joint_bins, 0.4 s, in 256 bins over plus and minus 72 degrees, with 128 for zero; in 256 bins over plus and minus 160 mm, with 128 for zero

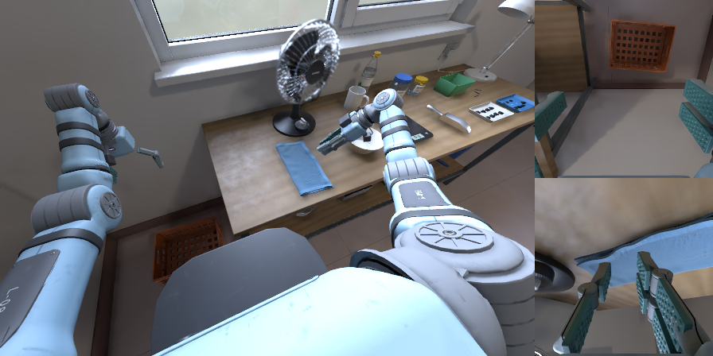R joints 42 46 58 70 -99 -73, 476 -418 73, 30 50 -81, -85 53 1, 30. L joints 70 0 45 0 -115 0, 553 211 116, 0 0 -100, 0 100 0, 120. Torso joints 256. Camera 89 -28 548, 55 -22 -80, -37 -93 0

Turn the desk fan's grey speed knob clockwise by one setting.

133 130 131 128 122 133 63 129 128 127 128 129 128 255 107
